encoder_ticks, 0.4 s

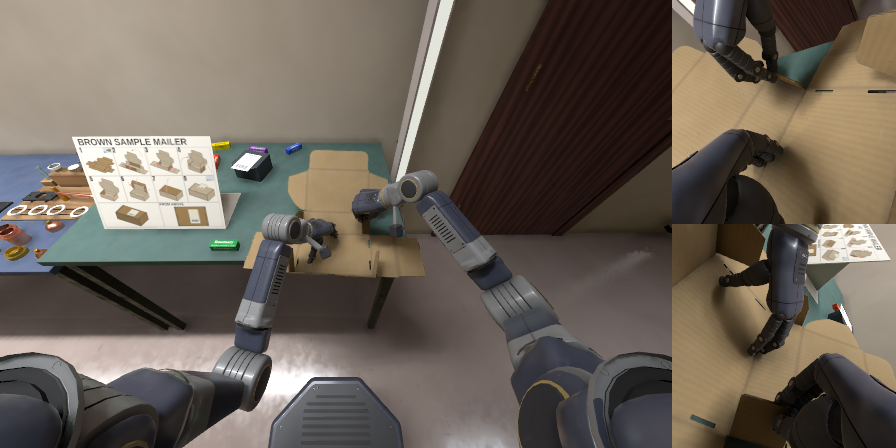R joints 31 53 -59 79 60 -68 -52, 592 -93 857, 34 -9 -94, 25 97 0, 0, tips 13 42 124, 22 53 126, 2 54 126, -12 45 121, -28 49 109. L joints -16 23 2 91 13 -76 -23, 527 40 794, 6 0 -100, -80 60 -5, 96, tips 14 15 121, 21 -106 124, 4 -106 125, -13 -107 122, -28 -103 103. Torso joints 522. Base. Head 0 49. Camera 108 -1 1381, 66 0 -75, 0 -100 0
2399,2656,1372,2951,2726,1276,1462,0,13,42,124,22,53,126,2,54,126,-12,45,121,-28,49,109,1868,2305,2073,3081,2193,1184,1783,96,14,15,121,21,-106,124,4,-106,125,-13,-107,122,-28,-103,103,522,0,0,2048,2048,2602

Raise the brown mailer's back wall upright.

2372,2712,1422,2773,2931,1197,1139,0,21,77,105,19,31,116,5,42,119,-13,47,122,-28,49,109,1870,2300,2075,3066,2199,1192,1777,96,16,11,123,21,-106,124,4,-105,125,-14,-110,121,-28,-104,103,521,0,0,2048,2046,2602
